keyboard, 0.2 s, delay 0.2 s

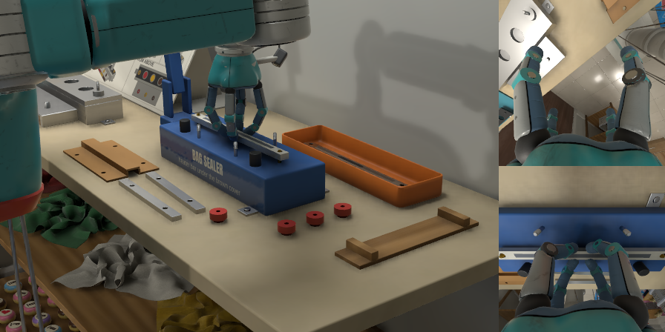R -31 415 1261, -1 100 -1, -19 -1 -98, 20, tips 0 -17 122, 17 0 122, 0 16 122, -16 0 123. L -423 304 1494, 0 100 0, 63 0 -78, 126, tips 0 73 123, 73 0 123, 0 -73 123, -73 0 123. Camera 495, -1 35 94, 100 2 0

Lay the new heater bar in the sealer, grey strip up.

R> f2 x15 index 0 0 -1
